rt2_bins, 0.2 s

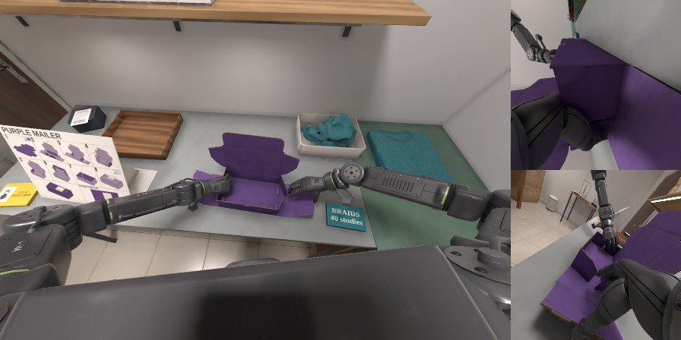R 361 -211 58, -8 18 -98, 31 94 15, 81, tips 13 -10 103, 18 89 104, 3 89 105, -10 89 102, -24 88 86. L 479 79 22, 72 -19 -67, 21 98 -5, 0, tips 10 -26 103, 17 -35 103, 5 -37 105, -10 -40 101, -22 -40 91. Base. Head -6 57. Camera 119 -8 663, 54 -5 -84, -10 -100 0

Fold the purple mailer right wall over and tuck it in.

0 132 141 128 129 128 128 8 128 131 129 128 124 129 128 125 128 128 125 128 129 125 130 128 128 128 128 128 128 255 128 128 128 128 128 128 128 128 128 128 128 128 128 128 128 128 128 128 128 128
